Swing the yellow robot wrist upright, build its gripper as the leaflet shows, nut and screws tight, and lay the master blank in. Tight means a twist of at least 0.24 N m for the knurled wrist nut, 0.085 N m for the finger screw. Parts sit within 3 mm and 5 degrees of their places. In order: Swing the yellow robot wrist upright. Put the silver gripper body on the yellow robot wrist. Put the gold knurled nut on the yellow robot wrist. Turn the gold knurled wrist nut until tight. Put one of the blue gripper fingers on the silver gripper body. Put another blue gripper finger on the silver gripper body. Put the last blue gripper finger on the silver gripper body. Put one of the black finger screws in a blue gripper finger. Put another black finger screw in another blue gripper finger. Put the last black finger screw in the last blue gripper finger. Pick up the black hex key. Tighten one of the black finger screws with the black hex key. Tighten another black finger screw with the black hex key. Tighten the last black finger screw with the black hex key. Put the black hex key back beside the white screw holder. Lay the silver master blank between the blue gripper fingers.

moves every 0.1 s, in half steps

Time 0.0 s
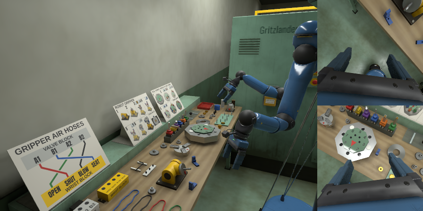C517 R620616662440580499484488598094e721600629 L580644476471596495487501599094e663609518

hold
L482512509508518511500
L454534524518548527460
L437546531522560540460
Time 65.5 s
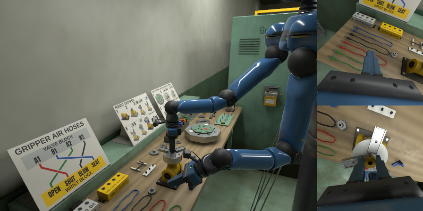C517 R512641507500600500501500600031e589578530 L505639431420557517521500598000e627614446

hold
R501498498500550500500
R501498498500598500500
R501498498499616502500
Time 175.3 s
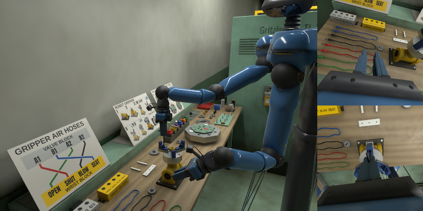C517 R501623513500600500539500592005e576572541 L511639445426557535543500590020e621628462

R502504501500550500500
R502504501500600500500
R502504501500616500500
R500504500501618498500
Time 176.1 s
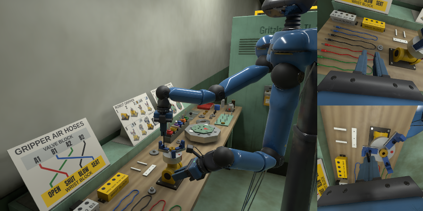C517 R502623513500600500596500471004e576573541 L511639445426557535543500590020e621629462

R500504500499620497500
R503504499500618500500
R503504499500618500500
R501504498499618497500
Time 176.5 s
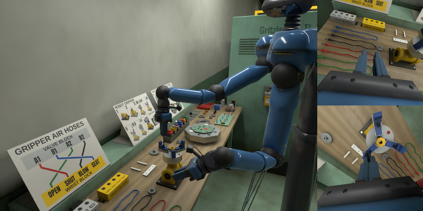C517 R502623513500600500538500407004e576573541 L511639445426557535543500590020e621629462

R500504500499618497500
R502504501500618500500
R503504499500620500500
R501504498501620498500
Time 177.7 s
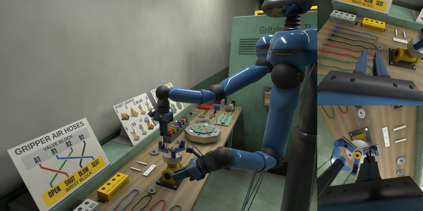C517 R502623513500600499424500565004e576573541 L511639445426557535543500590020e621629462

R500504500501568498500
R502504501500526500500
hold
hold
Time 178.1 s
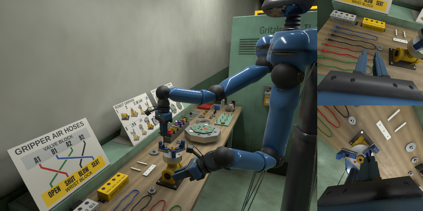C517 R502623513500600499447500585004e576574541 L511639445426557535543500590020e621629462

R500496500
R500488500501492498500
R500488500501452498500
R503494499500408500500
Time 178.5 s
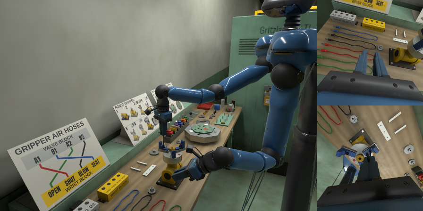C517 R501622513501600500434501575004e576572541 L511639445426557535543500590020e621629462

R503498499499388502500
R502498501497384501500
R502498501500382500500
R500500500500382500500
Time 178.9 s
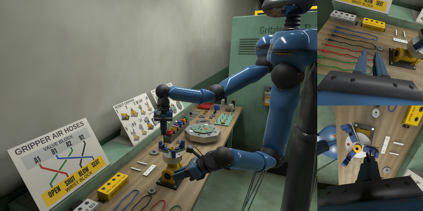C517 R502621513500600499400500498004e576573541 L511639445426557535543500590020e621629462

R500500500500384500500
R500500500500384500500
R502498501500382500500
R502498501500382500500
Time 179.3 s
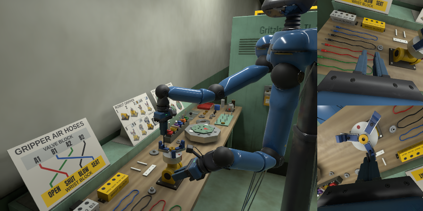C517 R502622513501600500438500421004e576572541 L511639445426557535543500590020e621629462

R500500500500384500500
R500500500500384500500
R500498500499384502500
R500498500499384502500
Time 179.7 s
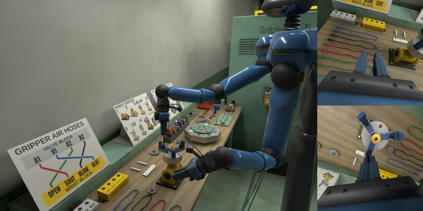C517 R502622513500600500522500402004e576572540 L511639445426557535543500590020e621629462

R502500501500382500500
R502500501500382500500
R500500500500384500500
R500500500500384500500
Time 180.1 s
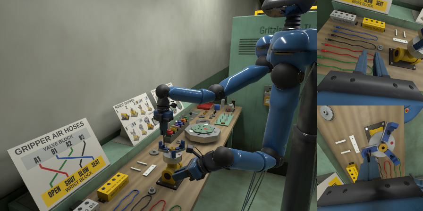C517 R502622513501600500589499455004e576572541 L511639445426557535543500590020e621629462

R500498500500382500500
R500498500500382500500
R500498500499384502500
R500498500499384502500
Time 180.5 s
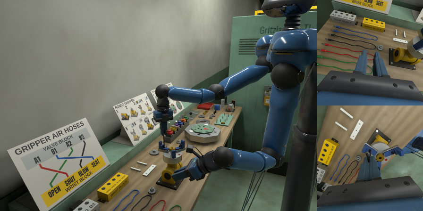C517 R502622513500600500591500541004e576572540 L511639445426557535543500590020e621629462

R500500500500382500500
R500502500500390500500
R500508500500432500500
R500514500
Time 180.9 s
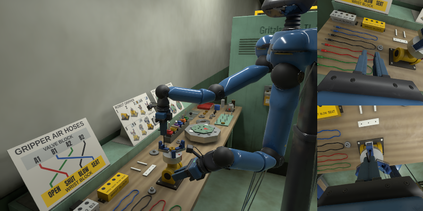C517 R501622513500600500540500591004e576572540 L511639445426557535543500590020e621629462

hold
R503504499498500499500
hold
hold
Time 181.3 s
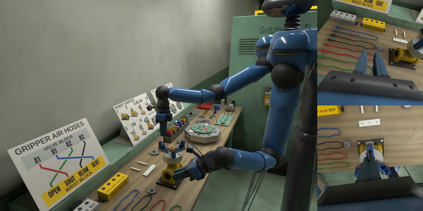C517 R501623513500600500539500592005e576573541 L511639445426557535543500590020e621628462

R502504501500550500500
R502504501501598498500
R502504501501616498500
R503504499501618498500
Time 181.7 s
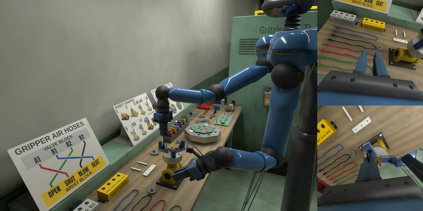C517 R501623513500600500583500556004e576573541 L511639445426557535543500590020e621629462

R503504499501618498500
R503504499498620499500
R503504499498620499500
R501504498499618497500
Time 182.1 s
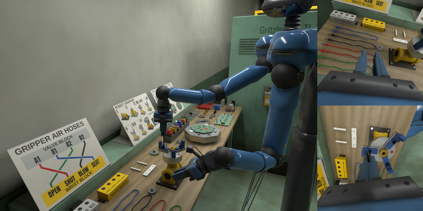C517 R502623513500600500596500471004e576573541 L511639445426557535543500590020e621629462

R501504498501618498500
R503504499501620498500
R502504501498620499500
R502504501498618499500
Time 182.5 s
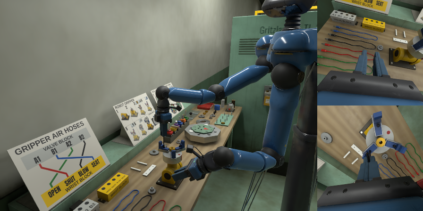C517 R502623513500600500538500408005e576573541 L511639445426557535543500590020e621629462

R500504500501618498500
R501504498501620498500
R503504499500620500500
R503504499500618500500
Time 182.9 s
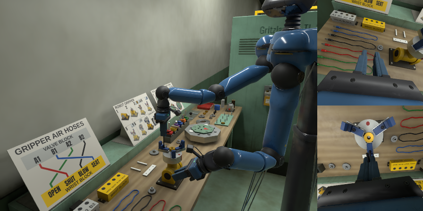C517 R502623513500600500452500412004e576573541 L511639445426557535543500590020e621629462

R500504500499618497500
R500504500499620497500
R502504501500620500500
R503504499500618500500
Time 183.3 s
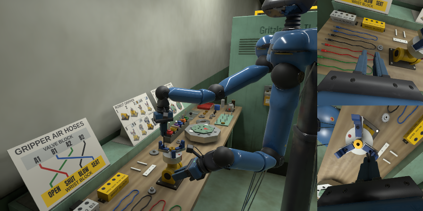C517 R502623513500600499402500481004e576573541 L511639445426557535543500590020e621629462

R500504500501618498500
R500504500499620497500
R502504501500620500500
R502504501500610500500
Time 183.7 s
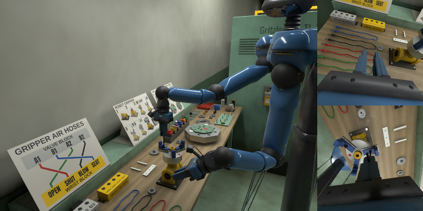C517 R502623513500600499424501565004e576573541 L511639445426557535543500590020e621629462

R502504501501570498500
hold
R502504501500506500500
hold
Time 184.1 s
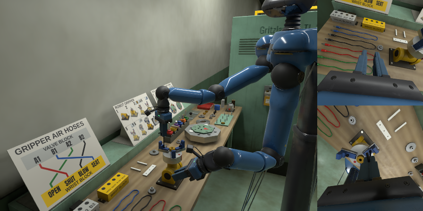C517 R501623513500600499447500585004e576573541 L511639445426557535543500590020e621629462

hold
R500496500
R500490500501492498500
R502488501500452500500
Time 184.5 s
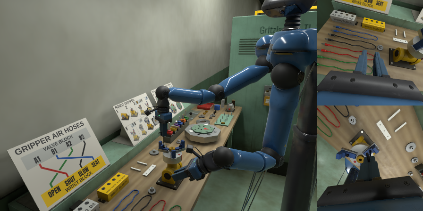C517 R501623513500600499445501583004e576573541 L511639445426557535543500590020e621629462

R503492499500408500500
R503498499500388500500
R500498500500384500500
R500500500500382500500
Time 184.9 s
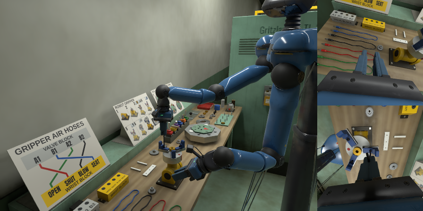C517 R502622513501600500402501521004e576572541 L511639445426557535543500590020e621629462

R500500500498382499500
R502500501498382499500
R502498501499384502500
R502498501499384502500
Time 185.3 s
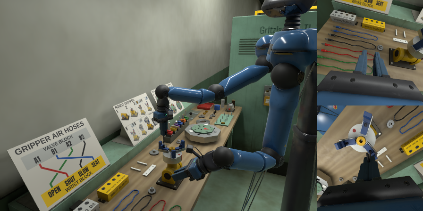C517 R502622513501600499422500437004e576573541 L511639445426557535543500590020e621629462

R500498500500384500500
R500500500500382500500
R500500500500382500500
R500500500500384500500
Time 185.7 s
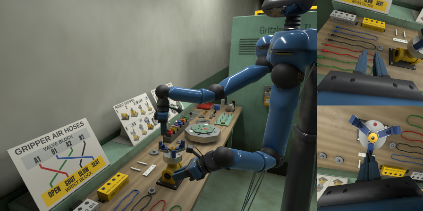C517 R502622513501600500500500400004e576572541 L511639445426557535543500590020e621629462

R500498500499384502500
R502498501499382502500
R502500501500384500500
R500500500500384500500
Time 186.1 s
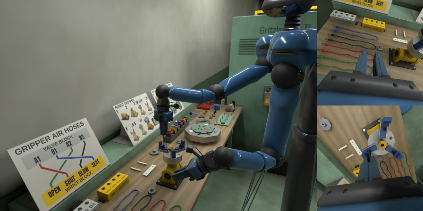C517 R502622513501600500577499437004e576572541 L511639445426557535543500590020e621629462

R500500500500382500500
R500498500500382500500
R500498500499384502500
R500498500499384502500
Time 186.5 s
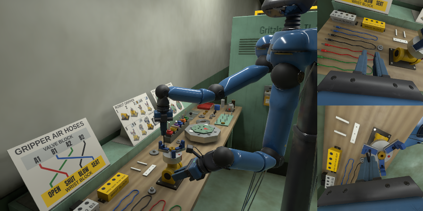C517 R502622513500600500598500520004e576572541 L511639445426557535543500590020e621629462

R502500501500384500500
R500500500500382500500
R500500500499390502500
R500506500499432502500
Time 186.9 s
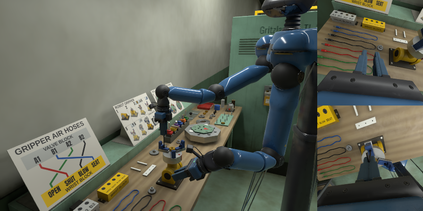C517 R502622513500600500548500588004e576573541 L511639445426557535543500590020e621629462

R500514500500476500500
R502512501
hold
hold
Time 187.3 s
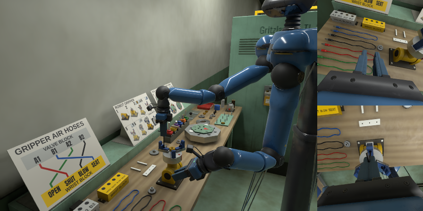C517 R502623513500600500539501592005e576573541 L511639445426557535543500590020e621628462

R500504500501548498500
R500504500501596498500
R502504501500612500500
R502504501500614500500
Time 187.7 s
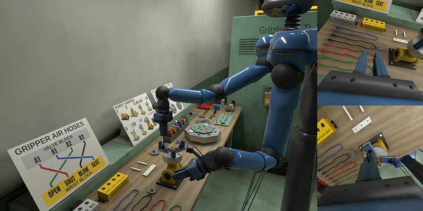C517 R501623513500600500581500558004e576573541 L511639445426557535543500590020e621629462

R502504501499616497500
R503504499499614497500
R503504499501614498500
R503504499501614498500
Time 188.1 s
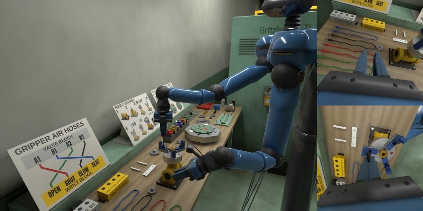C517 R502623513500600500597500477004e576573541 L511639445426557535543500590020e621629462

R503504499501614498500
R503504499501614498500
R502504501500614500500
R502504501498616499500
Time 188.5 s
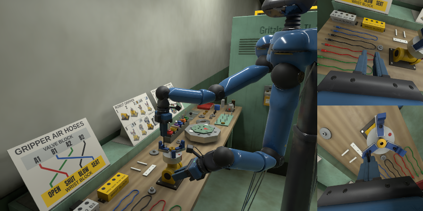C517 R502623513500600500547500412004e576573541 L511639445426557535543500590020e621629462

R500504500499616497500
R501504498501614498500
R503504499501614498500
R503504499500614500500
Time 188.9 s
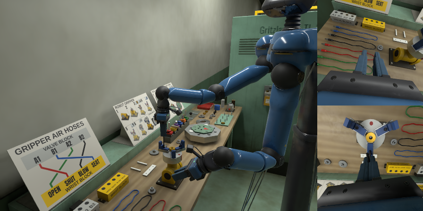C517 R502623513500600500464500407005e576573540 L511639445426557535543500590020e621629462

R502504501498614499500
R500504500498614499500
R501504498501614498500
R501506498501606498500
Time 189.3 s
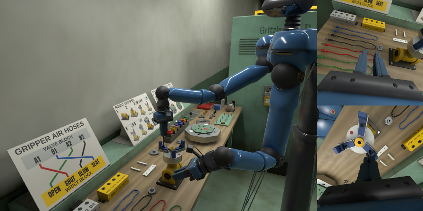C517 R502624513500600500406500466004e576572541 L511639445426557535543500590020e621629462

R500504500500568500500
hold
hold
hold
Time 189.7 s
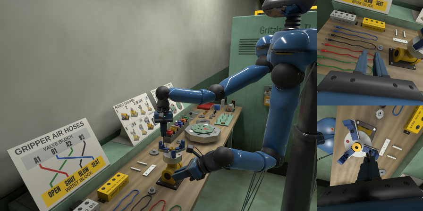C517 R502624513500600500400500494004e576573541 L511639445426557535543500590020e621629462

R502504501498528499500
R502504501498552499500
R501504498500538500500
hold
